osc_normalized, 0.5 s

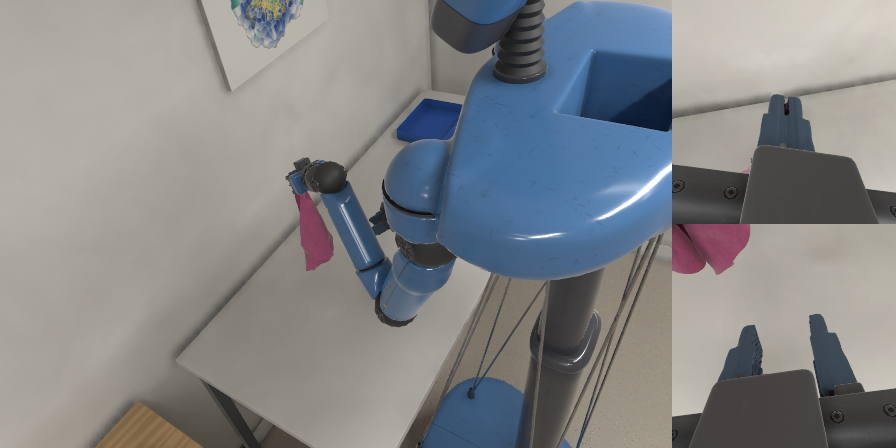R 466 -148 1033, 72 25 -64, 33 -94 0, 43. L 589 -11 1291, 82 -33 -47, -38 -93 0, 2. Base. Camera -194 735 2086, 50 -54 -68, -82 -55 -16

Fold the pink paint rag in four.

[-0.001, 0.005, -0.001, 0.000, 0.000, 0.000, 0.10, 0.000, 0.000, 0.000, 0.000, 0.000, 0.000, 1.00, 0.000, 0.000, 0.000]
